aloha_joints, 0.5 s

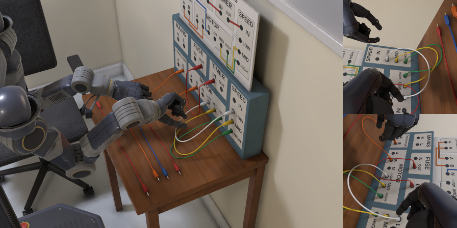R joints -27 32 41 119 14 -95 -93, 528 -199 198, 69 -28 -67, 42 91 5, 11, tips 16 28 124, 15 66 125, 7 43 74, -10 40 66, -21 39 59. L joints -22 6 -11 116 -8 -55 -38, 486 1 118, 71 15 -69, -45 85 -27, 11, tips 15 -28 124, 15 -65 125, 6 -43 74, -10 -40 66, -22 -39 59. Torso joints 527. Base. Camera 137 -1064 1120, 27 67 -69, 91 -41 -3
[-0.384, 0.097, -0.189, 2.024, -0.145, -0.952, -0.664, 0.11, 0.015, -0.028, 0.124, 0.015, -0.065, 0.125, 0.006, -0.043, 0.074, -0.010, -0.040, 0.066, -0.022, -0.039, 0.059, -0.469, 0.552, 0.721, 2.083, 0.252, -1.652, -1.617, 0.12, 0.016, 0.028, 0.124, 0.015, 0.066, 0.125, 0.007, 0.043, 0.074, -0.010, 0.040, 0.066, -0.021, 0.039, 0.059, 0.527, 0.000, 0.000, 0.000]

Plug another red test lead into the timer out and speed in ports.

[-0.350, 0.002, -0.146, 2.127, -0.415, -1.115, -0.449, 0.11, 0.015, -0.028, 0.124, 0.015, -0.064, 0.125, 0.006, -0.043, 0.074, -0.010, -0.040, 0.066, -0.021, -0.039, 0.059, -0.741, 0.209, 0.733, 2.164, -0.039, -1.301, -1.148, 0.12, 0.016, 0.028, 0.124, 0.015, 0.065, 0.125, 0.007, 0.043, 0.074, -0.010, 0.040, 0.065, -0.021, 0.039, 0.059, 0.527, 0.000, 0.000, 0.000]
